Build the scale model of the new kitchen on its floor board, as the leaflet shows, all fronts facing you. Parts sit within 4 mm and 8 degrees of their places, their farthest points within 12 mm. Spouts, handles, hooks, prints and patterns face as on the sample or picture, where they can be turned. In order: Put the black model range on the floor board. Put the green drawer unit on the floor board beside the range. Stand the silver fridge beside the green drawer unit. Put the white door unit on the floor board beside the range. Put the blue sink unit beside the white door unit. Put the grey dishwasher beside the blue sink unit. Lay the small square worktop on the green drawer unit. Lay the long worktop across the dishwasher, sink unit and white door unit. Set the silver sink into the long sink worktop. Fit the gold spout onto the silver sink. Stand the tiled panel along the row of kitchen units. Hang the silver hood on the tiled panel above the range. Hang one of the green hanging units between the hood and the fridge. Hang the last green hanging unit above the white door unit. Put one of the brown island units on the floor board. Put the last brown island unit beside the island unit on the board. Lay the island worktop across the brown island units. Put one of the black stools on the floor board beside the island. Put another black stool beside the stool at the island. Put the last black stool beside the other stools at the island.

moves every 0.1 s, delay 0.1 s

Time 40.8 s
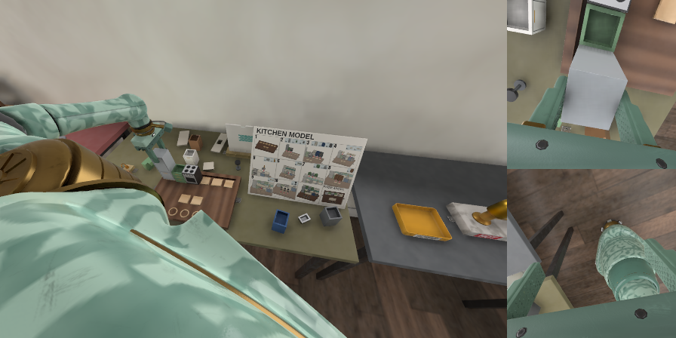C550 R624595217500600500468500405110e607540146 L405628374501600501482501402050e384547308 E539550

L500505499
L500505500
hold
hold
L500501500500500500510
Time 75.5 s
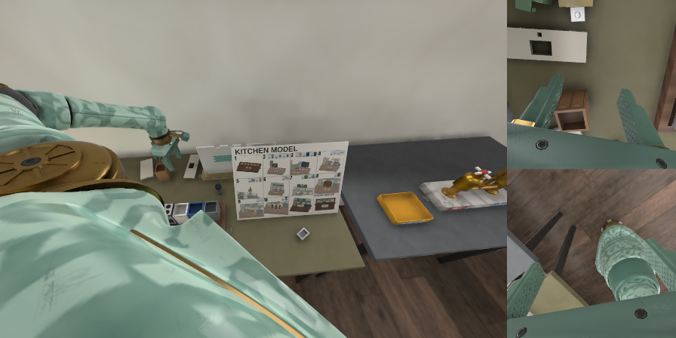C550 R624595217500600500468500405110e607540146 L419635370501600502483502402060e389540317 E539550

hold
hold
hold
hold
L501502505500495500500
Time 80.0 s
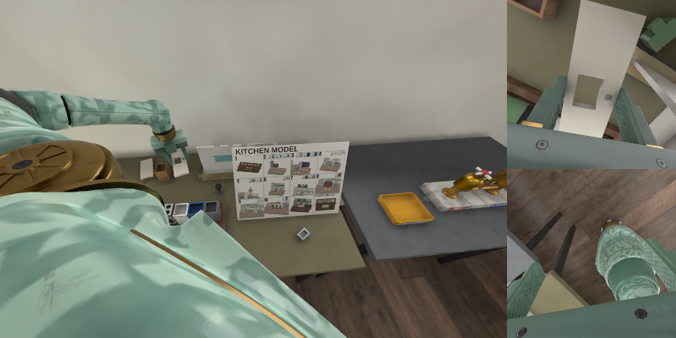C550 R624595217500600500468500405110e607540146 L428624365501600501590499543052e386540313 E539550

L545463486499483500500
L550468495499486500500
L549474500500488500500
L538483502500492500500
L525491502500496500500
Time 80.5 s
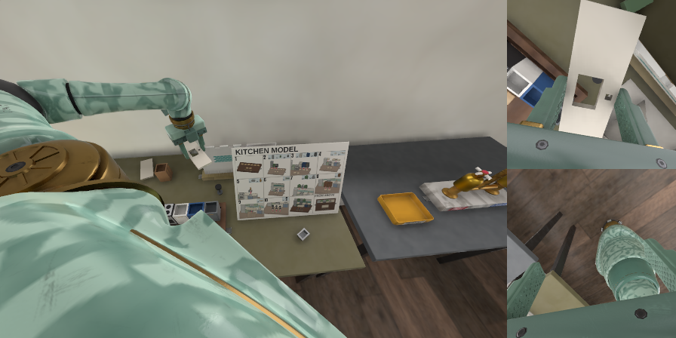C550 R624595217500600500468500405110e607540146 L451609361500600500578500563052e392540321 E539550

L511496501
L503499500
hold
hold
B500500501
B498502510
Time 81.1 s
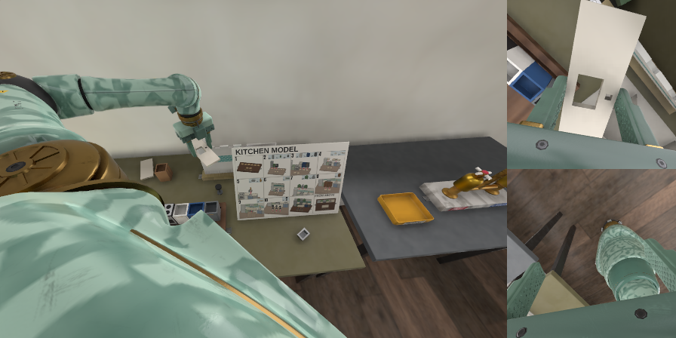C550 R624595217500600500468500405110e607540146 L454609361500600500577500564052e394540323 E539550

B495506527
B492510545
B490512556
B489513561
B489513559
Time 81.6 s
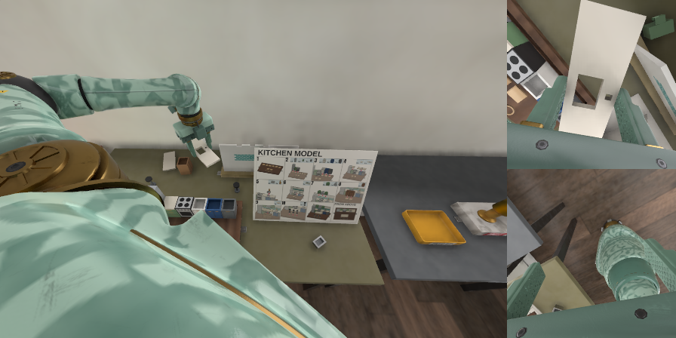C550 R624595217500600500468500405110e608540146 L454609361500600500577500564052e394540323 E539550

B491511548
B494507531
B497503513
hold
hold
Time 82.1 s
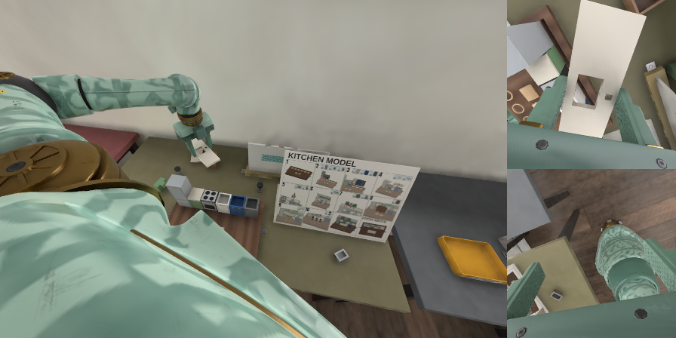C550 R624595217500600500468500405110e607540146 L454609361500600500577500564052e394540323 E539550

hold
hold
hold
hold
hold
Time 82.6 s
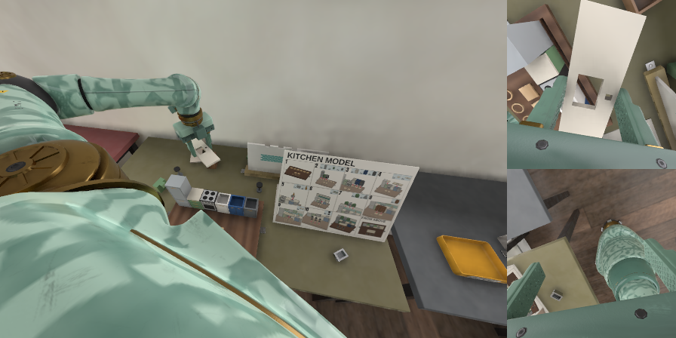C550 R624595217500600500468500405110e607540146 L454609361500600500577500564052e394540323 E539550

L503501497500506500500
L505503495500514500500
L508505491500525500500
L511506488500535500500
L513507487499542500500
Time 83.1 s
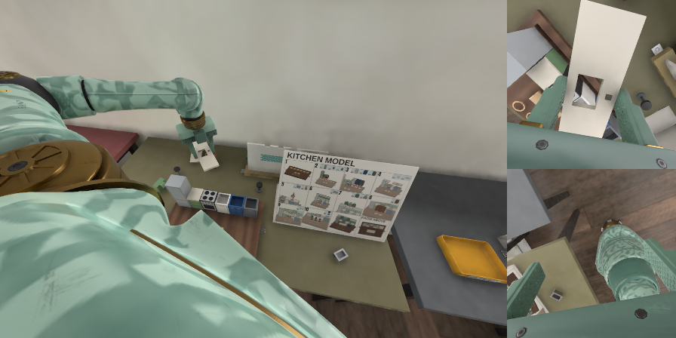C550 R624595217500600500468500405110e607540146 L457611358500600501594500534052e395540324 E539550

L512507488499545500500
L511506489499545500500
L511506490500545500500
L510506490500546500500
L509505490499546500500
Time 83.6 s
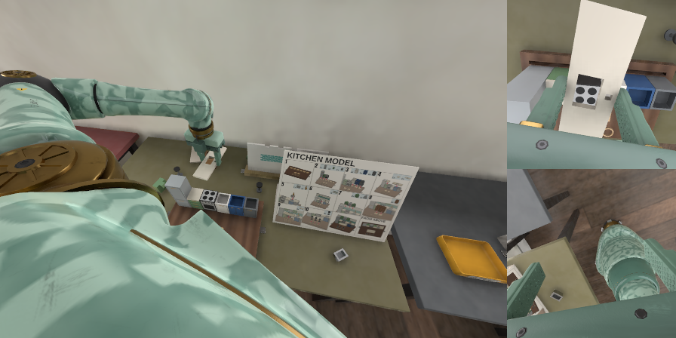C550 R624595217500600500468500405110e607540146 L463615352500600500588500452052e398541327 E539550

L509505491499546500500
L509505491499546500500
L509506491500546500500
L509506491500546499500
L508505491499546500500
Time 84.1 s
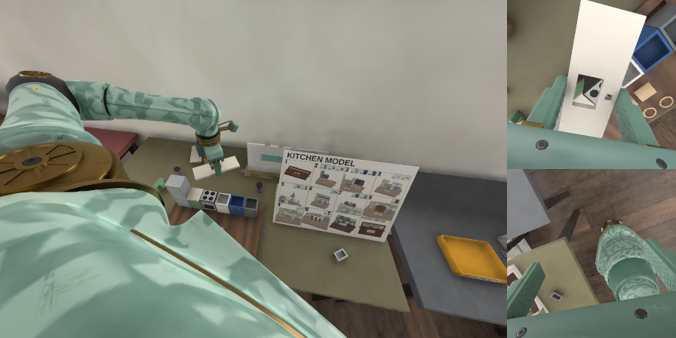C550 R624595217500600500468500405110e607540146 L468618346500600500514500401052e400542330 E539550

L508505492499547500500
L507505492500546500500
L507506492500546500500e507499507
L508506492500546500500
L508505493500546500500
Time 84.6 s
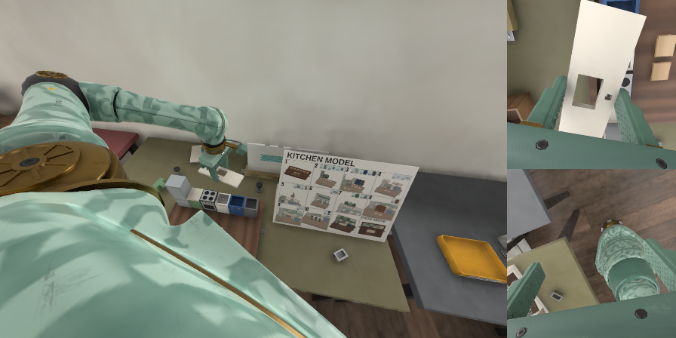C550 R624595217500600500468500405110e607540146 L472621342500600500435500424052e404543333 E539550

L507506492499546500500
L508506492499546500500
L508506492500546500500
L508507491500547500500
L508507492499546500500
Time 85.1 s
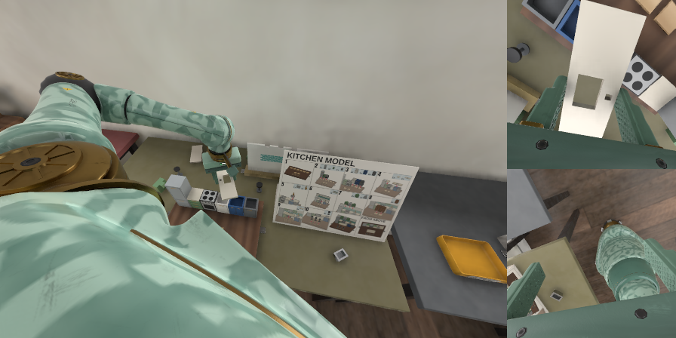C550 R624595217500600500468500405110e607540146 L476624338499600500400499491052e408545336 E539550

L508507492499546500500
L508507492499546499500
L508508492500546499500
L508509492500547500500e510504506
L508510491500546500500e512502507
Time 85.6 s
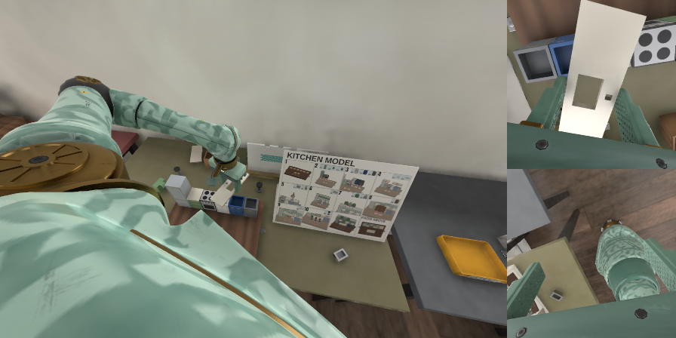C550 R624595217500600500468500405110e607540146 L480629334500600500428500569052e413548339 E539550

L508511492499545500500e512505506
L508513492499546500500e512508505
L507515493500545500500e512508505
L506516493500540500500e511509504
L504514496500530500500e509507503
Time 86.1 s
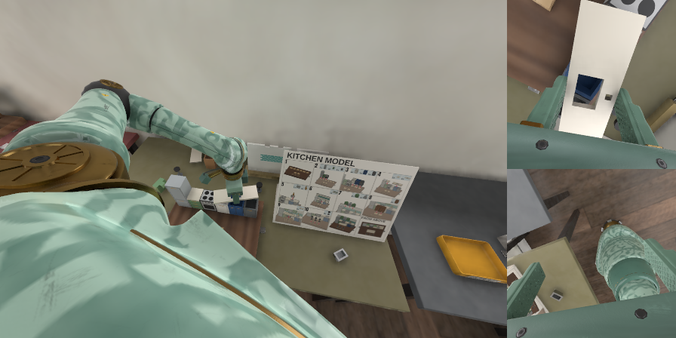C550 R624595217500600500468500405110e607540146 L484636330500600500500500600052e420551341 E539550

L501510498499519500500e504505501
L500504499500510500500
hold
hold
hold
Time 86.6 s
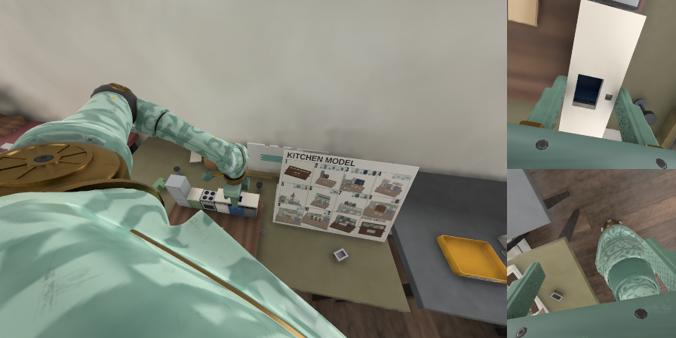C550 R624595217500600500468500405110e607540146 L485639329500600500518500598052e421553342 E539550

L499501499
L498502499499500499500
L498502499
L498502499
L499502499
L500503499
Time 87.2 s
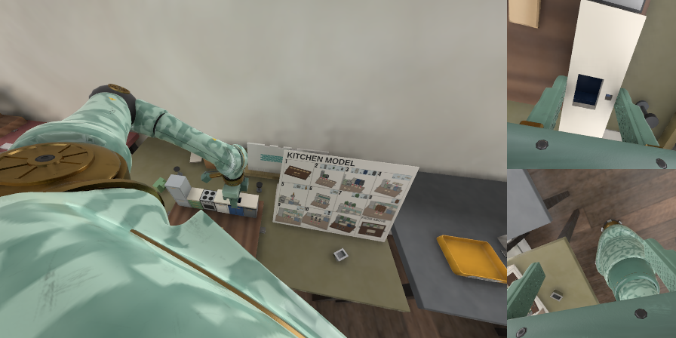C550 R624595217500600500468500405110e607540146 L484640329501600499518500598052e420553341 E539550

L500504500
L500506500
L499506500
L499506500
hold
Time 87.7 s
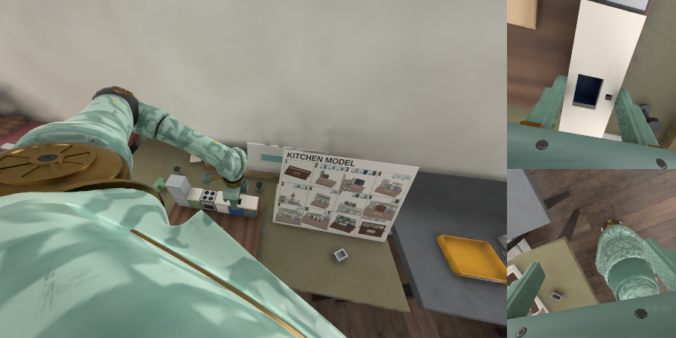C550 R624595217500600500468500405110e607540146 L484643329501600499518501598052e421554341 E539550

L500501499
hold
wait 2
L500501500500500500510
L500501500500500500509
hold
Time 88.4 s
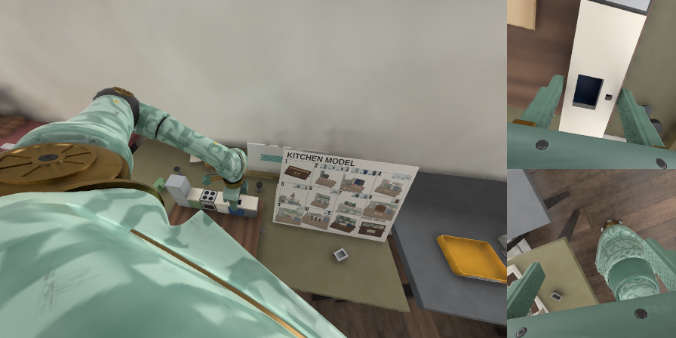C550 R624595217500600500468500405110e607540146 L484644329501600499518501598062e421555341 E539550

hold
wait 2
L500498500
L500490499
L502482498500499500500
L513481493500498500500
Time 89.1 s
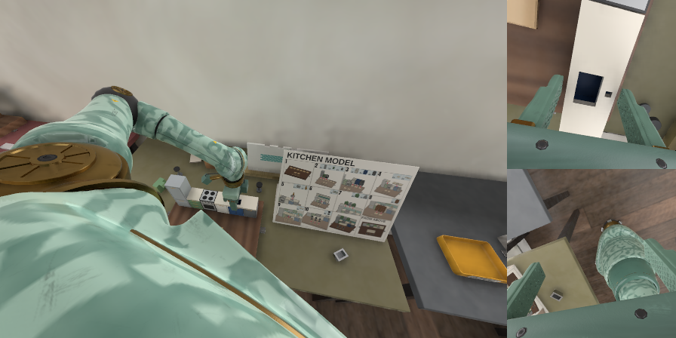C550 R624595217500600500468500405110e607540146 L484640329501600499518500598061e420553341 E539550

L527484488500497500500
L544492481500495500500
L556499476500492500488
L561504472500490500500
L562505471500489500500
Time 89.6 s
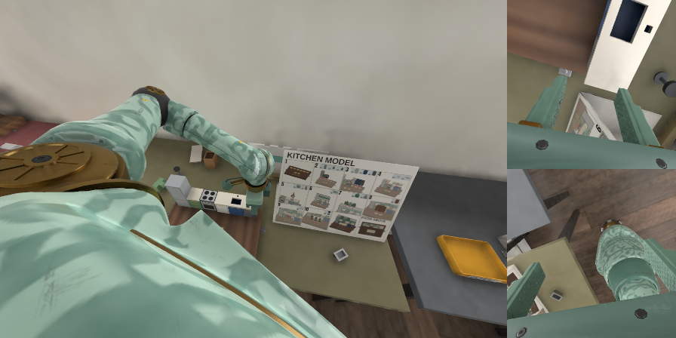C550 R624595217500600500468500405110e607540146 L511637316500600499504501600049e445558347 E539550

L563505471500489500500
L564505471501488499500
L563505471501488499500
L563506471500487499500
L561505472500488499500
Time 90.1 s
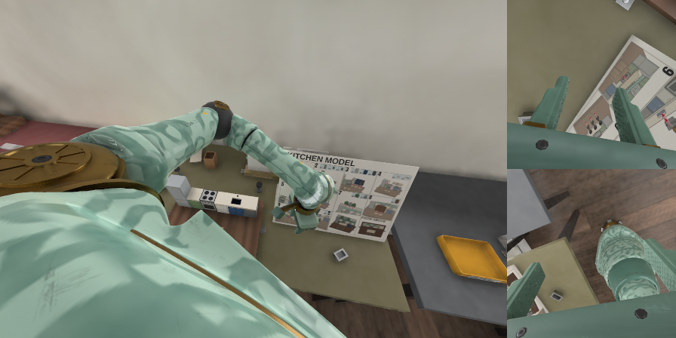C550 R624595217500600500468500405110e607540146 L544640300500600500482500598049e482564339 E539550

L562505472500488499500
L561507472500489499500
L558511474500490499500
L547521479500492499500
L534529486501494499500
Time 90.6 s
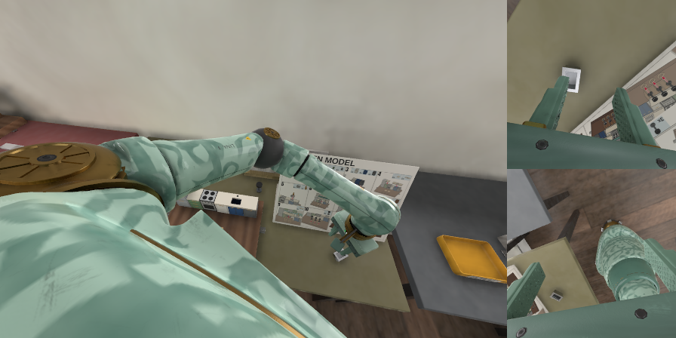C550 R624595217500600500468500405110e607540146 L572647286499600499465500594049e508570317 E539550

L518529493501496499500
L506523498
L501514501500499499500
hold
hold
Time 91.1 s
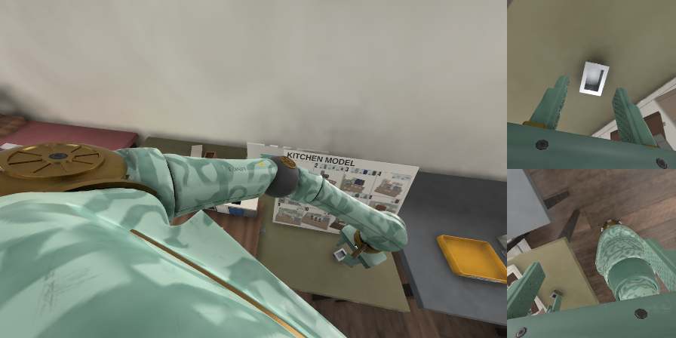C550 R624595217500600500468500405110e607540146 L576655285500600499462500592049e512575307 E539550

hold
L499500501
hold
L499500501
L499500501
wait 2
L499505499
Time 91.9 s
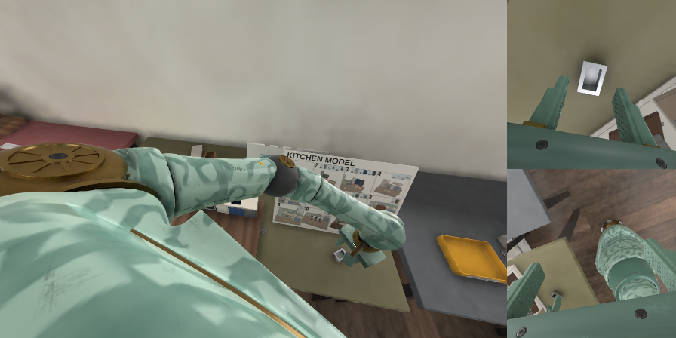C550 R624595217500600500468500405110e607540146 L576656285500600500462500592049e512575307 E539550

L498510498
L498513498
L499513500e501504493
L499511500e502502494
L500508499499500500472
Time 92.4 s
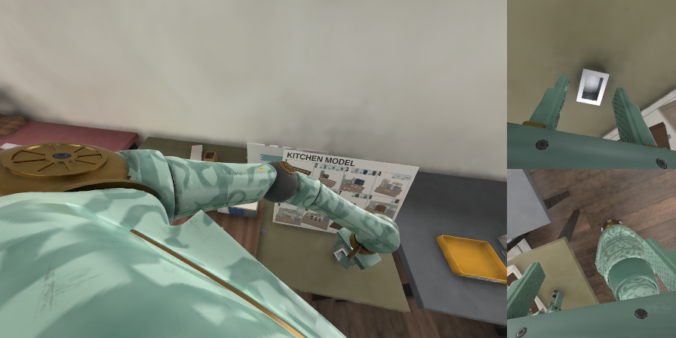C550 R624595217500600500468500405110e607540146 L575662285500600500462500592049e512578304 E539550

hold
L500501500
hold
L499499501
L499492501500499500492
L498484501500497499500
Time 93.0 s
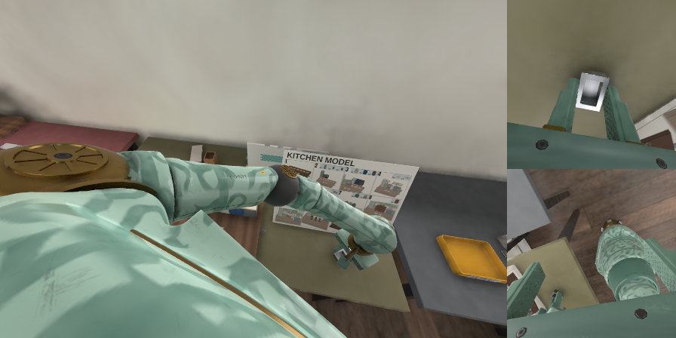C550 R624595217500600500468500405110e607540146 L575662285500600499461501592028e512578304 E539550

L489475505500491499500
L477468510500482499500
L462468517500473499500
L452471522499465499500
L448475523499460499500
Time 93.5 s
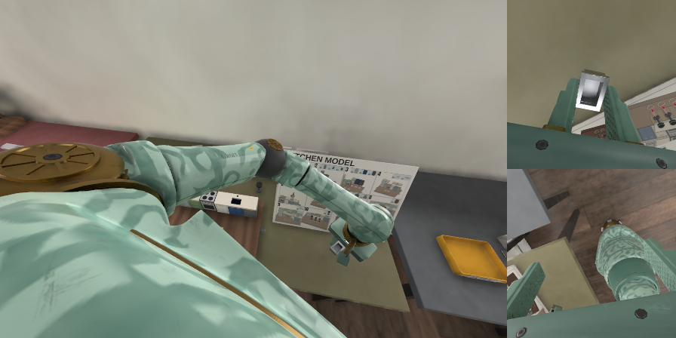C550 R624595217500600500468500405110e607540146 L564648290503600499435502576028e499570326 E539550

L448478523500457499500
L449482522500456499500
L450485522500456499500
L452486521501456499500
L453487521501456500500
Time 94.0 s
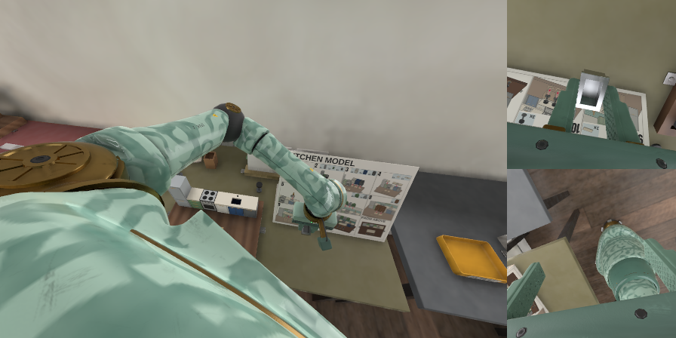C550 R624595217500600500468500405110e607540146 L535637304506600503400506500028e476561343 E539550

L452488522501456500500
L451488523502456500500
L449488523502456500500
L447489523502456500500
L443491524502457500500
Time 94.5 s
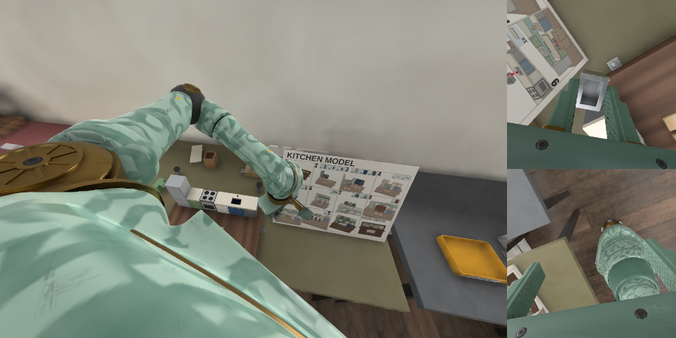C550 R624595217500600500468500405110e607540146 L509631316503600509430508429028e450554348 E539550

L441495525502459501500
L445501524502466501500
L454507520502474502500
L470512512501483502500
L485513506501490501500
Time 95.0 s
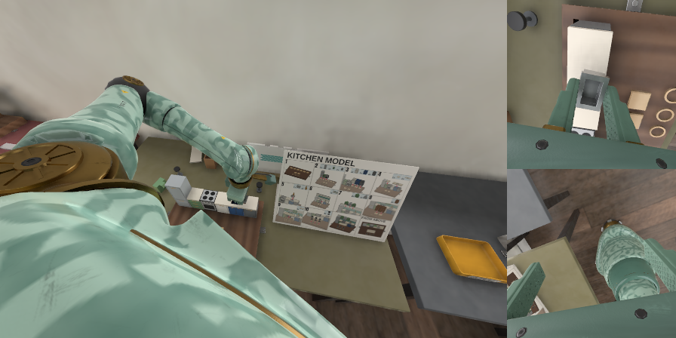C550 R624595217500600500468500405110e608540146 L486632327496599511476510403028e425550344 E539550

L495509503
L498503501500499500500
hold
hold
hold
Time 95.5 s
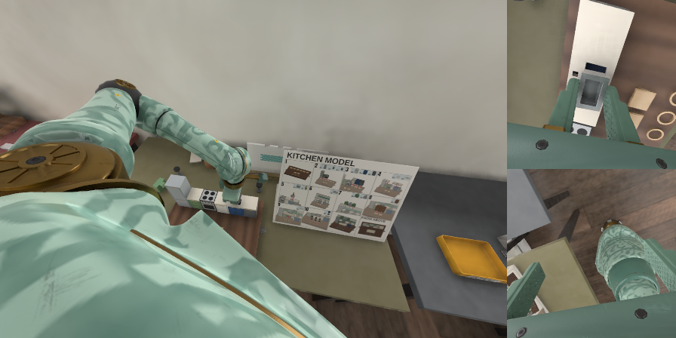C550 R624595217500600500468500405110e607540146 L484635328495599511481510402028e424551343 E539550

hold
L501499499
L501499499
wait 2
L501503500500500499500
L501505501500500498500
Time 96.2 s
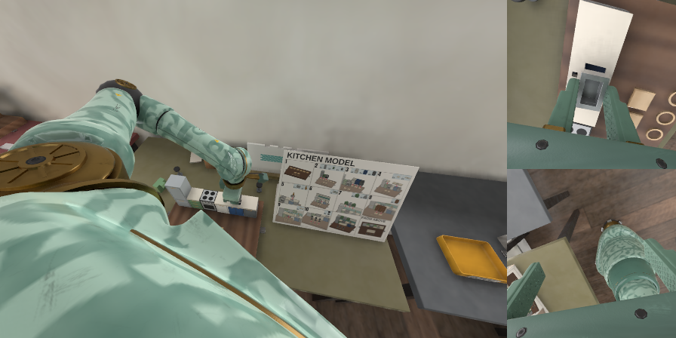C550 R624595217500600500468500405110e607540146 L484635327495599511481510402028e424551343 E539550

L500505501500500498500
L500504500
L501503498
L502502497499500500500
L501502498498500499500e501497501
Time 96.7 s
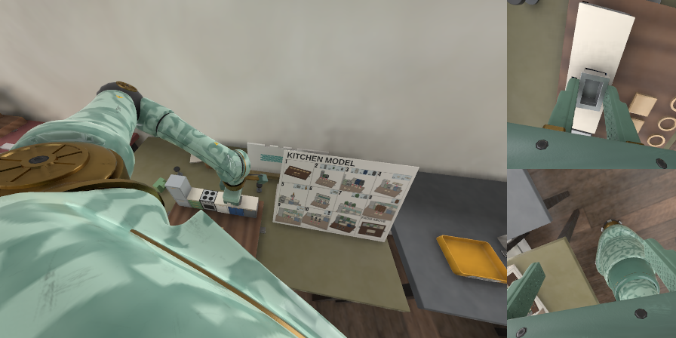C550 R624595217500600500468500405110e607540146 L485637327497599510482510402028e424553343 E539550

L500503500496500498500
L499504501495500497500
L499505501494500497500
L499506501495500498500
L499506501496500498500
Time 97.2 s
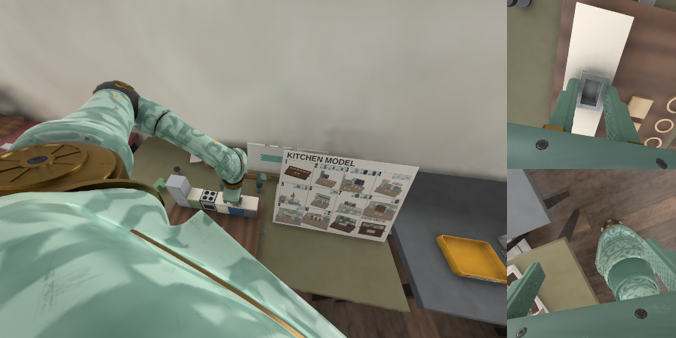C550 R624595217500600500468500405110e607540146 L485640328501600503482503402028e421552342 E539550

L499504500
L499502500
hold
hold
L500500500500500500510
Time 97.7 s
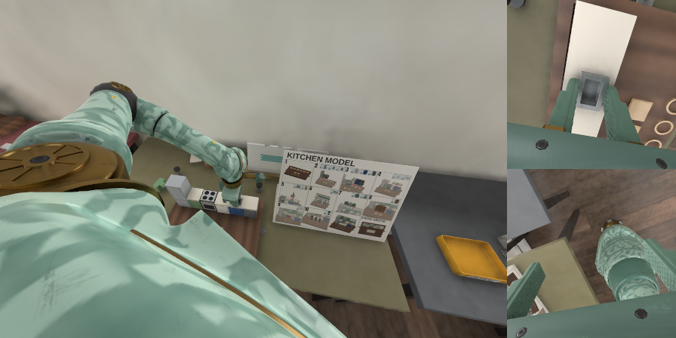C550 R624595217500600500468500405110e607540146 L484641328503600500482500402028e421552342 E539550

L500500500500500500509
hold
hold
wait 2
L500498500
L500490500
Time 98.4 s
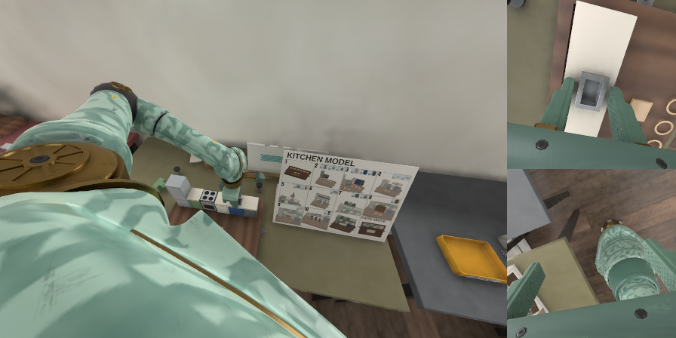C550 R624595217500600500468500405110e607540146 L484641328503600500482500402037e421552342 E539550

L500481500
L500477500
L500478499
L500486500
L500495500
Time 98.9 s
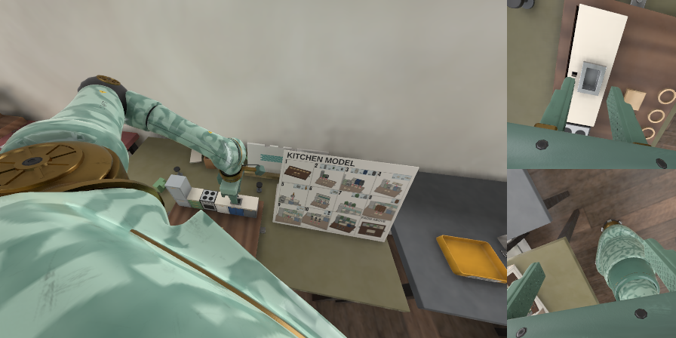C550 R624595217500600500468500405110e607540146 L484631328503600500482501402037e418548341 E539550

hold
hold
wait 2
Le497505498
Le494512495
L500500500499500500500e493516493
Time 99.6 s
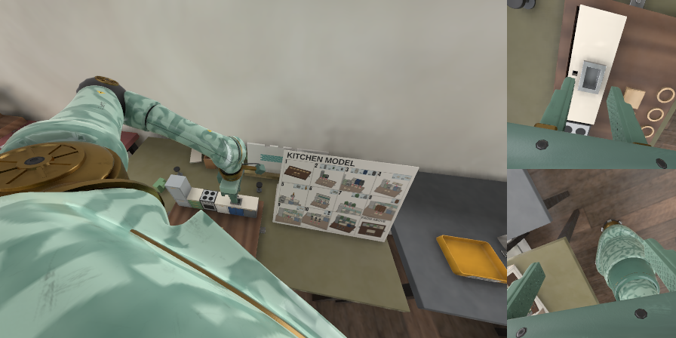C550 R624595217500600500468500405110e607540146 L484631328502600500482500402037e417550340 E539550

Le493516493
L499500500e494515493
Le495514493
Le495515492
L500500499e497516492
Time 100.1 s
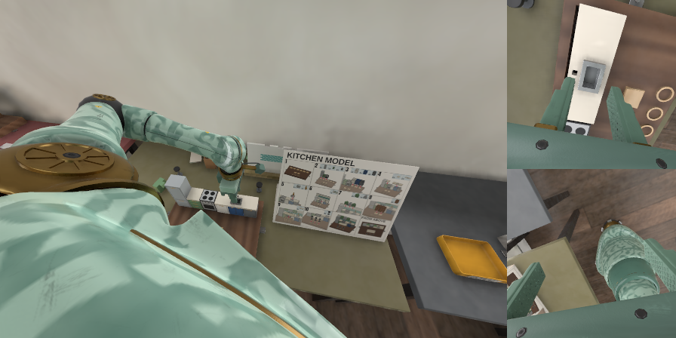C550 R624595217500600500468500405110e607540146 L484631328502600499482499402037e413558336 E539550

Le496518491
Le496519490
Le497519489
Le498519489
Le498522487
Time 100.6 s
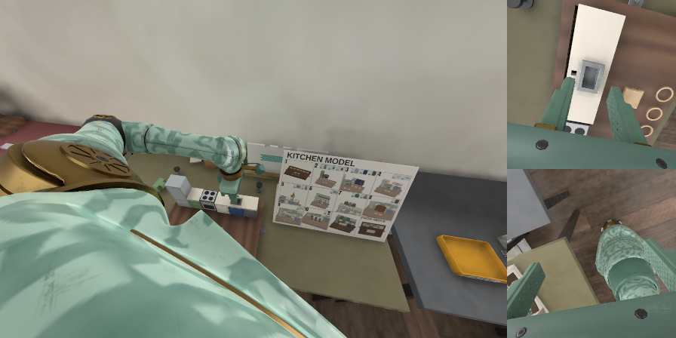C550 R624595217500600500468500405110e607540146 L484631328503600499482500402037e411568331 E539550

L500500499e499525485
Le500526483
Le501523485
hold
hold
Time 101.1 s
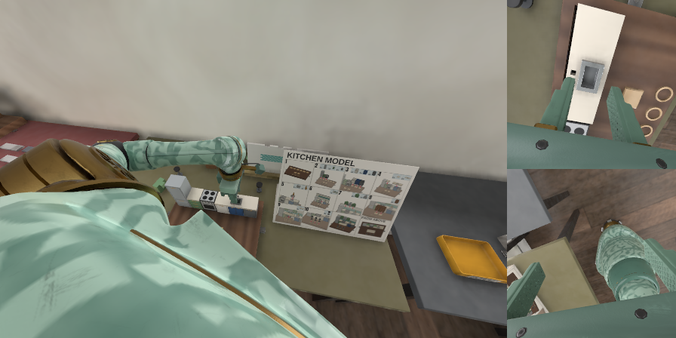C550 R624595217500600500468500405110e607540146 L484631328503600499482500402037e410579324 E539550

hold
hold
Le502510493
Le504523483
L500500499e507531476
Le511534472
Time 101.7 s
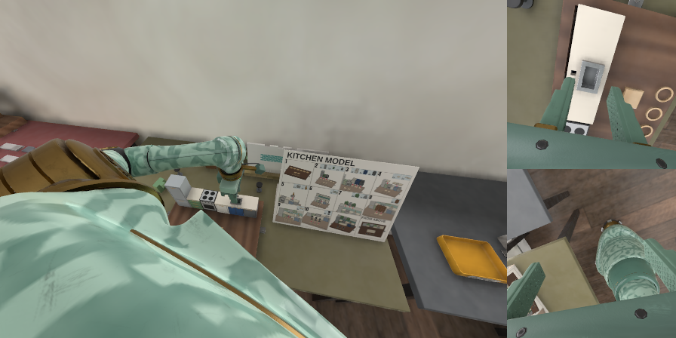C550 R624595217500600500468500405110e607540146 L484631328503600499482500402037e412587318 E539550

L500500499500500501500e514534471
Le517532471
Le518528472
L500501499e519525474
L500500499500500500500e515518481
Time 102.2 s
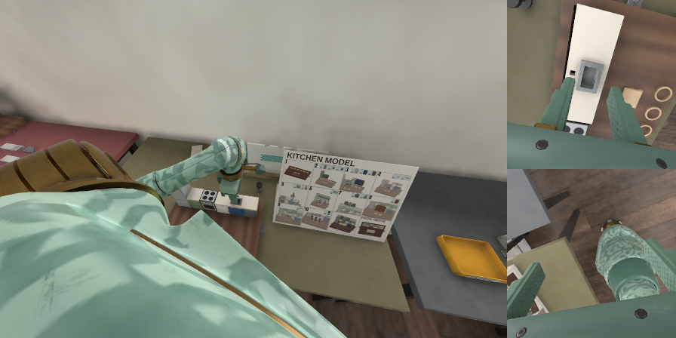C550 R624595217500600500468500405110e607540146 L484631328502600499482500402037e420603303 E539550

L500500500e508508491
hold
hold
hold
L500491501e492489515
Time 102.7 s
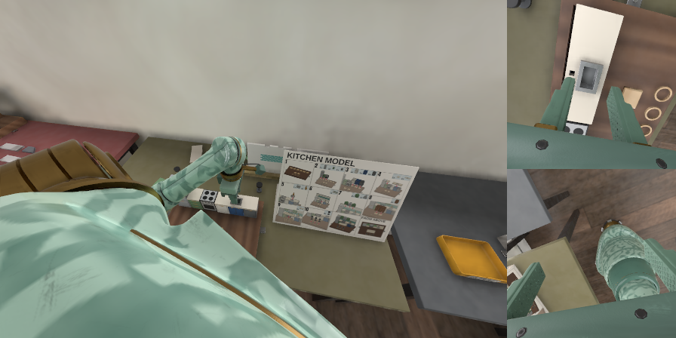C550 R624595217500600500468500405110e607540146 L484631328502600499482500402037e422605300 E539550

L497484503500499500500e484478527
L485485511500496500500e476474523
L472491520500492500500e470475511
L458497529500487500500e463473500
L450502535500483500500e466479489
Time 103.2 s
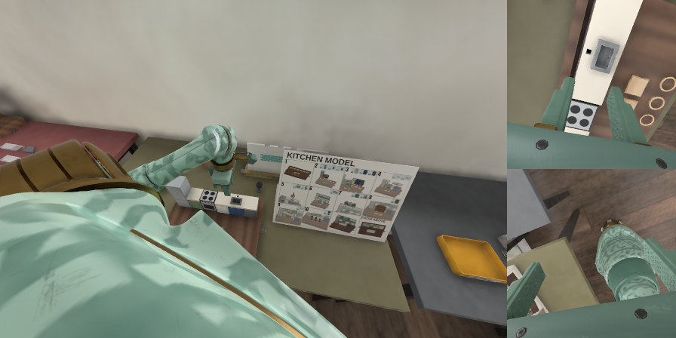C550 R624595217500600500468500405110e607540146 L474626336502600500493500400037e409592308 E539550

L444505538500478500500e475490480
L443507536500476501495e485499477
L440509532500474501500e490503477
L438510528501472502500e493505479
L435511522500470502500e496505481
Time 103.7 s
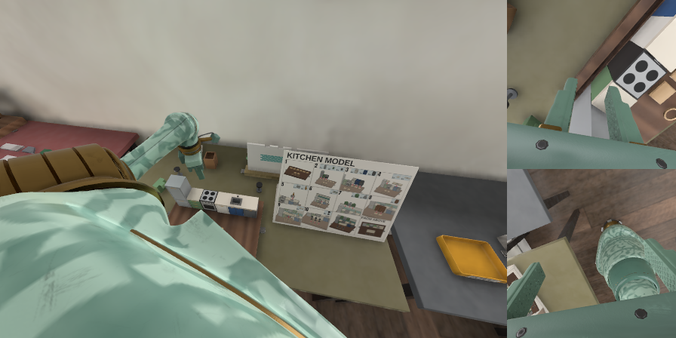C550 R624595217500600500468500405110e607540146 L444630355502600500537500407032e400590298 E539550

L435511517500470502500e498505483
L434512512500470501500e498505484
L433512507500471501500e498504486
L432512501500471502500e499503487
L432513496500472502500e499502489
